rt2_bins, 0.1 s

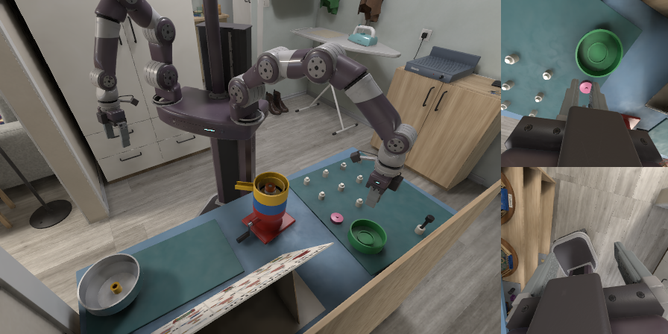R 309 -243 211, 14 -3 -99, -21 -98 0, 94. L 208 679 159, 0 0 -100, 93 -36 0, 20. Base. Camera 843 552 740, -70 -32 -64, -40 92 -1

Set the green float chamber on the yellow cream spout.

0 128 128 128 128 128 128 0 126 135 113 128 128 128 200 128 128 128
